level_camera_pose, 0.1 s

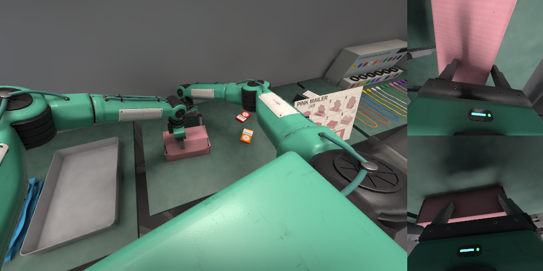R -74 630 551, 10 88 -46, 98 0 22, 110. L -110 566 420, 0 100 2, 23 2 -97, 80. Base. Head -29 52. Camera 683, 0 79 62, 100 0 0
R482657388510588454598500522110 L473642355500600502523502403080 B500500500 E500500

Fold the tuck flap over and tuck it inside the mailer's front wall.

R482658388511588454597500523110 L472640356501600498522498402077
